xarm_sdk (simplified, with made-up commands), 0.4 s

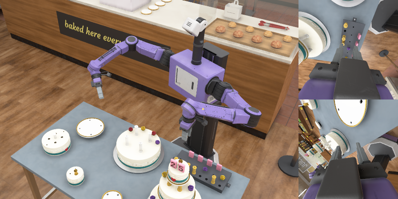R 561 -357 911, 23 67 -71, -40 -60 -69, 48. L 431 317 982, 1 -1 -100, -95 -31 0, 32. Base. Camera 1371 1136 2202, -50 -61 -62, -78 63 1
right.set_servo_cartesian([560.7, -357.3, 911.2, -135.7, 7.6, -26.8])
right.set_gripper_position(432)
left.set_servo_cartesian([430.9, 316.7, 982.1, -179.8, -0.8, -72.1])
left.set_gripper_position(286)
base.move(0.0, 0.0, 0.0)

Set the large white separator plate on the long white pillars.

right.set_servo_cartesian([599.1, -392.1, 839.6, -121.6, 13.6, -34.2])
left.set_servo_cartesian([402.9, 394.9, 1000.6, -180.0, -0.2, -72.2])
base.move(-0.1, 0.0, 0.0)
